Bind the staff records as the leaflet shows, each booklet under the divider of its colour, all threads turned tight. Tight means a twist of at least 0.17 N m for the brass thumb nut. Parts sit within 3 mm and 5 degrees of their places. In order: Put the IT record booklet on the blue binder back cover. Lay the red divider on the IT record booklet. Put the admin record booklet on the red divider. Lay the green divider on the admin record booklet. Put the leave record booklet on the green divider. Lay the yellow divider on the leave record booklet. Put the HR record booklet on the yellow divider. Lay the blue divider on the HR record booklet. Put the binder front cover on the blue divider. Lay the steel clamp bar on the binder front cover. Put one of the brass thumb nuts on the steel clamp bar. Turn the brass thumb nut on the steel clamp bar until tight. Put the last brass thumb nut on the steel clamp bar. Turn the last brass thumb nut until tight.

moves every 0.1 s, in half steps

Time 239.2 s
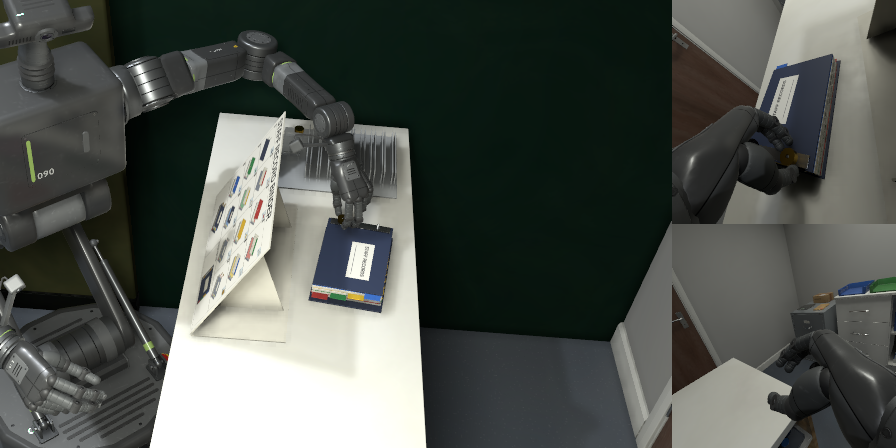C543 R431796464584553510529471409035t515522624i524572625m507572625r490540566l479539560e307769493 L536832615500600500450500586027t515474624i524432625m507432625r490460565l478461559e480784699

L500500500
hold
Lt500496500i500505500m500505500
hold
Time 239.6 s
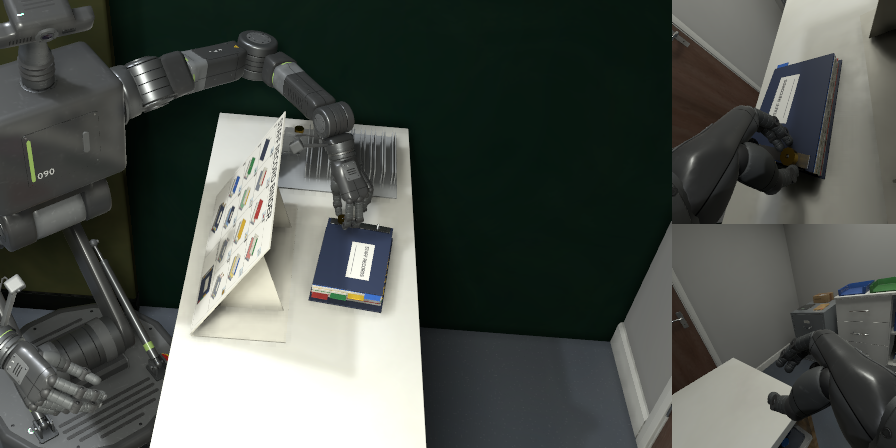C543 R431796464584553510529471409035t515522624i524572625m507572625r490540566l479539560e307769493 L536832615500600500449500586025t515473624i524433626m507434625r490460566l478461559e480784699

L497498500500510500500t500499500i500506500m500505500
L499498498500524500500t501497499i499501499m500501499
L500500500502542499500t501487496i499504498m499504497r500500498l501500498
L500500500502556499500t502476492i498509496m499509495r500500497
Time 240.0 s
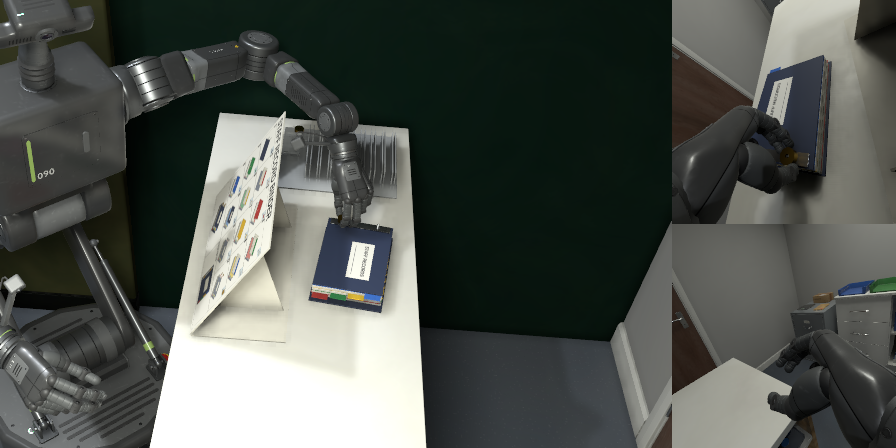C543 R431796464584553510529471409035t515522624i524572625m507572625r490540566l479539560e307769493 L536832615500600500462500592019t516471624i524438625m506438624r490460566l478461559e481784699

L500498500500562500500t502471489i498513496m499511495r500500497l501500497
L499496498500562500500t502473490r500500497
L499496498500560500500t501480494i499511497m500508498r500500497l501500498
L499496498500558500500t500482494m500506498r500500497l500500498
